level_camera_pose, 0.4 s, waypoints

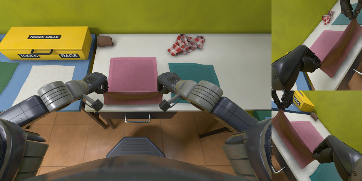R 113 495 267, -7 99 14, -43 -15 89, 0, tips 15 37 125, 20 51 126, 3 49 125, -13 47 122, -28 49 109. L -141 495 266, 7 99 13, -43 15 -89, 0, tips 14 -39 125, 20 -52 126, 4 -51 126, -13 -47 121, -28 -49 109. Base. Head 0 62. Camera 1399, 0 88 47, 100 0 0
R528624317493599514457485589000t500500500i500500500m500500500r500500500l500500500 L465624317507599513457515411000t500500500i500500500m500500500r500500500l500500500 B500500500 E500500

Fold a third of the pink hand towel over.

R528630323492597523465476591000t504533485i499481492m502493497 L465630323508597522466524409000t504469486i499519491m501509495 B500500501
